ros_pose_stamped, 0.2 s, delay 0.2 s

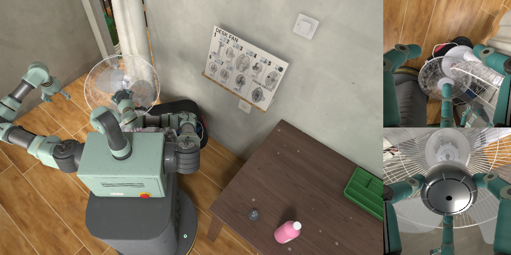R 554 162 805, 88 38 -29, -48 65 -59, 73, tips 0 -43 146, 40 25 146, -37 23 146. L 488 468 901, 28 12 -95, 93 20 30, 83, tips 0 49 147, 42 -25 146, -43 -25 147. Base. Camera -383 -237 1949, 54 1 -84, 1 -100 0
right_pose: {position: {x: 0.5537, y: 0.1621, z: 0.8048}, orientation: {x: -0.410, y: 0.692, z: -0.077, w: 0.589}}
right_gripper: {position: 0.0729}
right_thumb: {thumb_x: 0.0000, thumb_y: -0.0427, thumb_z: 0.1462}
right_index: {index_x: 0.0401, index_y: 0.0247, index_z: 0.1464}
right_middle: {middle_x: -0.0368, middle_y: 0.0233, middle_z: 0.1459}
left_pose: {position: {x: 0.4882, y: 0.4677, z: 0.9011}, orientation: {x: 0.616, y: 0.772, z: 0.136, w: 0.071}}
left_gripper: {position: 0.0826}
left_thumb: {thumb_x: 0.0000, thumb_y: 0.0495, thumb_z: 0.1468}
left_index: {index_x: 0.0424, index_y: -0.0249, index_z: 0.1465}
left_middle: {middle_x: -0.0426, middle_y: -0.0246, middle_z: 0.1467}
base: {forward: 0.0000, left: 0.0000, turn_left: 0.000}

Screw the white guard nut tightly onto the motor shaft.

right_pose: {position: {x: 0.5763, y: 0.1497, z: 0.7952}, orientation: {x: -0.321, y: 0.736, z: 0.003, w: 0.596}}
right_gripper: {position: 0.0579}
right_thumb: {thumb_x: 0.0000, thumb_y: -0.0119, thumb_z: 0.1370}
right_index: {index_x: -0.0064, index_y: 0.0010, index_z: 0.1234}
right_middle: {middle_x: 0.0087, middle_y: 0.0008, middle_z: 0.1209}
left_pose: {position: {x: 0.4882, y: 0.4676, z: 0.9013}, orientation: {x: 0.616, y: 0.773, z: 0.136, w: 0.071}}
